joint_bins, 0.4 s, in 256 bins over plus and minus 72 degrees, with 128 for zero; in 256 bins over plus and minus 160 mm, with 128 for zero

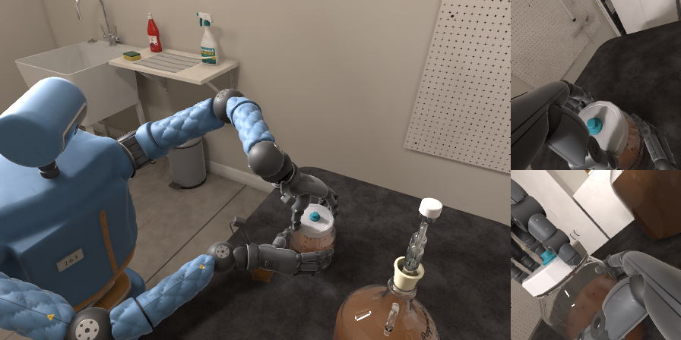R joints 85 -12 -78 64 -6 -36 155, 688 283 77, 24 96 -17, 97 -24 -2, 96, tips 17 -9 122, 30 110 121, 6 107 124, -18 104 122. L joints 139 32 -111 83 77 -97 99, 693 281 160, 2 3 -100, -57 -82 -4, 82, tips 20 -5 125, 29 -103 123, 6 -103 123, -17 -92 121. Torso joints 134. Camera 901 -296 722, -44 69 -57, 85 52 -2

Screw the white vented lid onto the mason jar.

128 126 128 125 128 129 128 229 128 128 128 129 129 127 128 128 128 128 128 128 128 131 129 130 127 131 123 178 128 128 128 128 128 128 128 128 128 128 128 128 128
